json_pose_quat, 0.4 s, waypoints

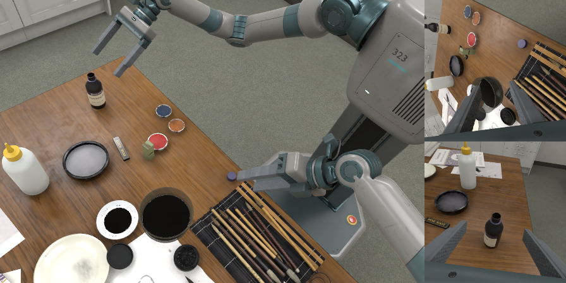R 541 -688 161, 81 0 -59, 0 -100 0, 110. L 506 -111 186, 31 -60 -74, -50 57 -66, 55. Camera 881 29 877, -45 -34 -82, -73 68 12
{"right": {"position": [0.541, -0.688, 0.161], "rotation": [0.001, -0.891, 0.003, -0.454], "gripper": 0.110}, "left": {"position": [0.506, -0.111, 0.186], "rotation": [0.052, -0.302, 0.883, -0.355], "gripper": 0.055}}

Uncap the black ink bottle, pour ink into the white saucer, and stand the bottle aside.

{"done": true}
